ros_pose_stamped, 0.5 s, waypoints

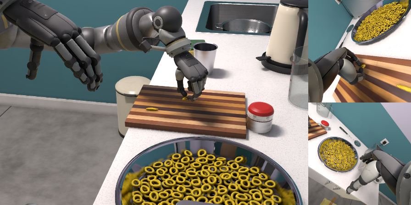R 526 -115 288, 0 0 -100, 100 0 0, 81, tips 13 -10 103, 18 89 104, 3 90 105, -11 90 102, -24 88 86. L 670 249 64, 0 0 -100, -76 65 0, 0, tips 15 -28 91, 16 -46 92, 6 -36 58, -8 -35 51, -18 -33 46. Camera 747 -549 510, -18 85 -50, 98 20 -1
right_pose: {position: {x: 0.5256, y: -0.1152, z: 0.2879}, orientation: {x: -0.707, y: -0.707, z: 0.000, w: 0.000}}
right_gripper: {position: 0.0806}
right_thumb: {thumb_x: 0.0125, thumb_y: -0.0103, thumb_z: 0.1033}
right_index: {index_x: 0.0178, index_y: 0.0890, index_z: 0.1043}
right_middle: {middle_x: 0.0033, middle_y: 0.0896, middle_z: 0.1053}
right_ring: {ring_x: -0.0106, ring_y: 0.0899, ring_z: 0.1022}
right_little: {little_x: -0.0237, little_y: 0.0878, little_z: 0.0858}
left_pose: {position: {x: 0.6702, y: 0.2489, z: 0.0644}, orientation: {x: -0.421, y: 0.907, z: 0.000, w: 0.002}}
left_gripper: {position: 0.0002}
left_thumb: {thumb_x: 0.0148, thumb_y: -0.0285, thumb_z: 0.0908}
left_index: {index_x: 0.0159, index_y: -0.0462, index_z: 0.0922}
left_middle: {middle_x: 0.0056, middle_y: -0.0365, middle_z: 0.0577}
left_ring: {ring_x: -0.0081, ring_y: -0.0346, ring_z: 0.0514}
left_little: {little_x: -0.0178, little_y: -0.0334, little_z: 0.0463}

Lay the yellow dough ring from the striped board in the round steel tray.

right_pose: {position: {x: 0.5258, y: -0.1153, z: 0.2877}, orientation: {x: -0.707, y: -0.707, z: 0.001, w: 0.001}}
left_pose: {position: {x: 0.7225, y: 0.0671, z: 0.0707}, orientation: {x: -0.421, y: 0.907, z: 0.000, w: 0.002}}
left_gripper: {position: 0.0000}
left_thumb: {thumb_x: 0.0144, thumb_y: -0.0307, thumb_z: 0.0899}
left_index: {index_x: 0.0165, index_y: -0.0432, index_z: 0.0908}
left_middle: {middle_x: 0.0055, middle_y: -0.0364, middle_z: 0.0584}
left_ring: {ring_x: -0.0082, ring_y: -0.0338, ring_z: 0.0518}
left_little: {little_x: -0.0171, little_y: -0.0336, little_z: 0.0467}
